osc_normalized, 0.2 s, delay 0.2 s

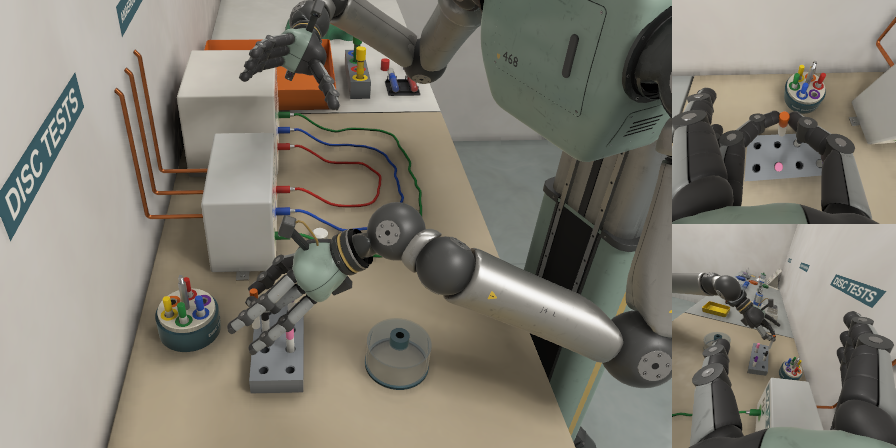R 421 -237 340, 51 86 -7, 79 -44 43, 126, tips 0 -75 145, 23 74 147, 0 74 147, -23 74 147. L 585 7 144, 72 -41 -56, -50 -87 0, 6, tips 0 13 144, 23 -81 144, 0 -11 146, -23 -83 143. Base. Camera 778 644 790, -35 -70 -62, -90 44 2

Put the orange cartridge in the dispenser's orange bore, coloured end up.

[0.001, -0.002, -0.001, 0.000, 0.000, 0.000, -1.00, 0.000, 0.000, 0.000, 0.000, 0.000, 0.000, 0.000, 0.000, 0.000, 0.000, 0.000, 0.000, 0.144, -0.204, 0.101, 0.001, 0.004, 0.108, 1.00, 0.000, 0.000, 0.000, 0.000, 0.000, 0.000, 0.000, 0.000, 0.000, 0.000, 0.000, 0.000, 0.000, 0.000, 0.000]
